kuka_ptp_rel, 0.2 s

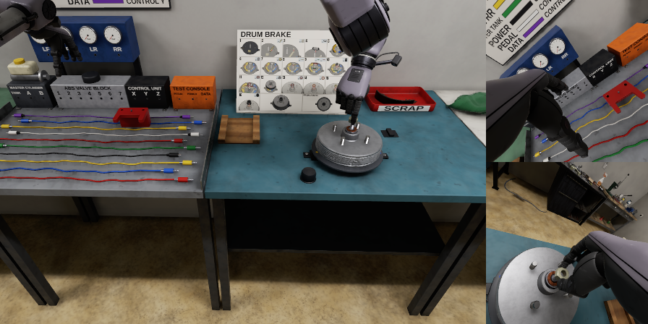R joints -1 36 74 49 -111 -160, 240 -515 144, 0 -1 -100, -88 48 -1, 9, tips 14 29 124, 22 62 126, 5 45 63, -12 42 56, -28 40 51. L joints -28 20 129 9 -62 14, 335 328 260, 0 0 -100, -100 0 0, 96, tips 15 12 123, 26 -105 124, 5 -106 125, -16 -106 122, -40 -102 103. Torso joints 746. Base. Camera -586 -227 635, 78 3 -63, 3 -100 -1

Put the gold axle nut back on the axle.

R: PTP_REL {A1 0.61, A2 -0.38, A3 -1.48, A4 -0.52, A5 0.11, A6 -1.61}
R: GRIP(0.0)
